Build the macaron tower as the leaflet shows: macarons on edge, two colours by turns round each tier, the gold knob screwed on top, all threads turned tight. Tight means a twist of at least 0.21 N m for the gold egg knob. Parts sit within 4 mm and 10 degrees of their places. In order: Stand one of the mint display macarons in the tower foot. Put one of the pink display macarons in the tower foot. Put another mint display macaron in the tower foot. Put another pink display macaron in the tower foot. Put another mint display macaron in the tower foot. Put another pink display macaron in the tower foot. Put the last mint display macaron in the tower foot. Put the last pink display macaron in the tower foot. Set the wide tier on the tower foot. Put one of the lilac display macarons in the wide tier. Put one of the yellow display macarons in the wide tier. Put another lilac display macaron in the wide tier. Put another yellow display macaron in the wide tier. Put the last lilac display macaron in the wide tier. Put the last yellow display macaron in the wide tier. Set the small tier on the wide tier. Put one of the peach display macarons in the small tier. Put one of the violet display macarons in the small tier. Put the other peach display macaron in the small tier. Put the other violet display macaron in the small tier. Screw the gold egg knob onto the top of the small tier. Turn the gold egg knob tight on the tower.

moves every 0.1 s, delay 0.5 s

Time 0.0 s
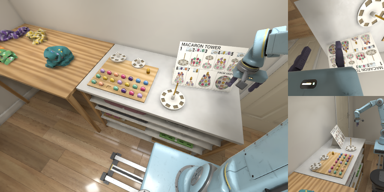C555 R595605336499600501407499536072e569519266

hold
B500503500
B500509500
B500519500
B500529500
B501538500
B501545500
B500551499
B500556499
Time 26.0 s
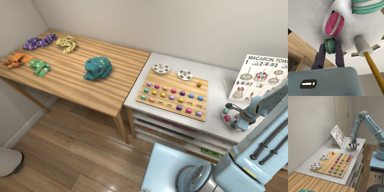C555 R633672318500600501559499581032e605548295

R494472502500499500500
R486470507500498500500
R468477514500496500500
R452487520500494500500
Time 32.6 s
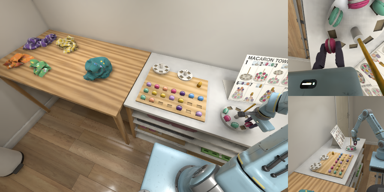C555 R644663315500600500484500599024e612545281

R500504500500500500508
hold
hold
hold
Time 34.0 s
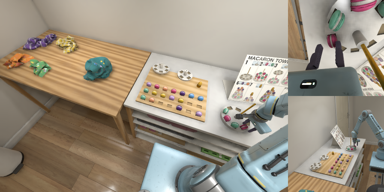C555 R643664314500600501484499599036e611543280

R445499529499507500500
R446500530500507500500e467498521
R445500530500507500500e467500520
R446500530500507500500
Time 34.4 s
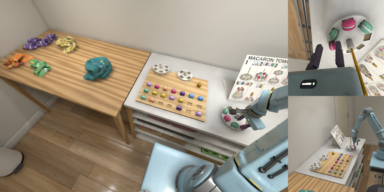C555 R625658320500600501489499599036e598537286

R446500530500507500500
R446500531500507500500
R446500531500507500500
R445500531500507500500
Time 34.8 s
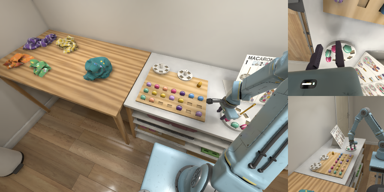C555 R601657333500600500499500600036e582536296

R446500530501507500500
R445500531501507500500e467510514
R445500530500507500500
R445500531500507500500
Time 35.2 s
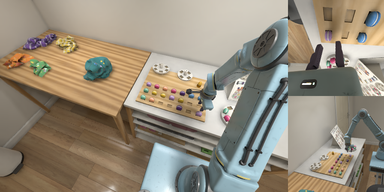C555 R577657347500600500511500599036e565538305

R446500530500507500500
R446501531500506501500
R445502531501506501500
R447504530501505500500
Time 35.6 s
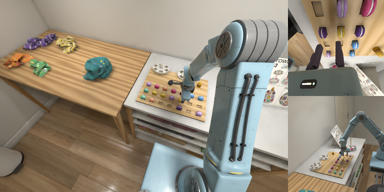C555 R552657360501600500522500598036e550542311

R449505528500503500500
R458509524500501500500
R469511518501501500500
R483512510
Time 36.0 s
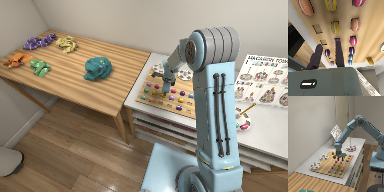C555 R528657374500600499531501595036e534550317

R494512504
R500507501
hold
hold
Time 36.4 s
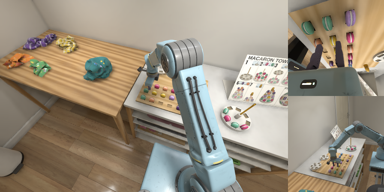C555 R508660385500600499536501593036e523561323

hold
hold
R498506497
R497512495
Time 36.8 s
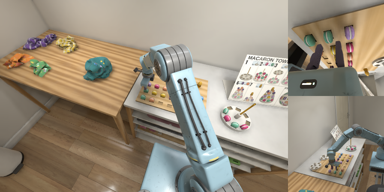C555 R505664387500600500536500593036e521564324

R497518495e499508505
R498519497500501500500e500510506
R499516498
R499510498
R499504499
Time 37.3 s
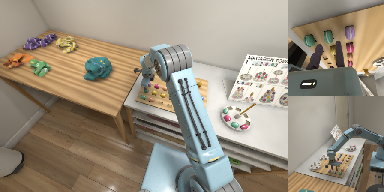C555 R504666386500600500536500593036e521565324

R500501500
hold
R500500500500500500484
hold
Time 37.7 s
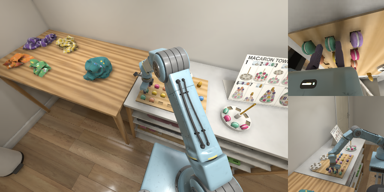C555 R504673385500600500537500593036e521568326

hold
hold
hold
R500500500500500500494
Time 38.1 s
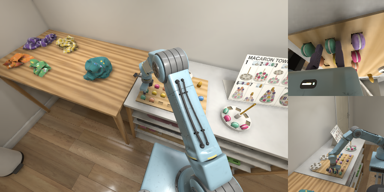C555 R504674385500600500537500593036e520568326

hold
hold
R500491500
R502481499
